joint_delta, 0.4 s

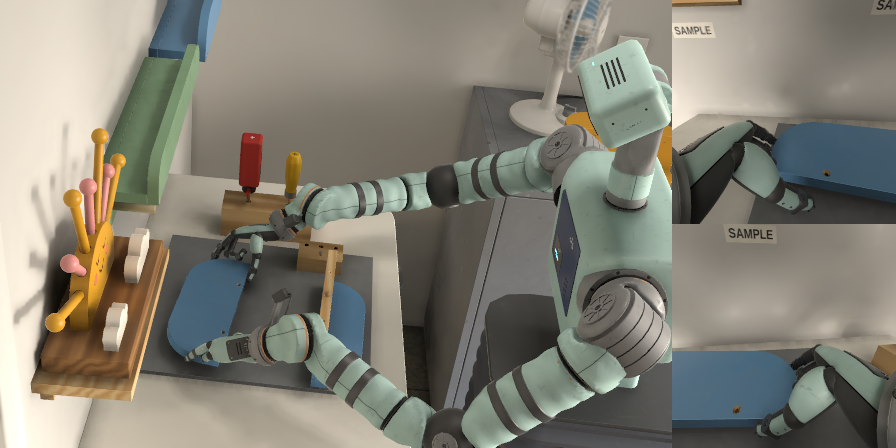R joints 44 36 -35 76 47 -44 88, 660 -171 42, 29 64 -71, 91 -41 1, 49, tips 10 0 105, 9 86 103, 5 37 59. L joints 42 13 -24 75 25 -59 97, 652 57 40, 33 -62 -71, -88 -47 0, 49, tips 12 -1 105, 9 -89 102, 5 -36 62. Torso joints 283. Base. Camera 479 1256 1174, 0 -82 -57, -99 -7 11

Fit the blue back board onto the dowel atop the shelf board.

R504499495498513506489486t503506500i505482504m500500500 L503501496497508509491485t500501500i508520502m500500500 B500500500
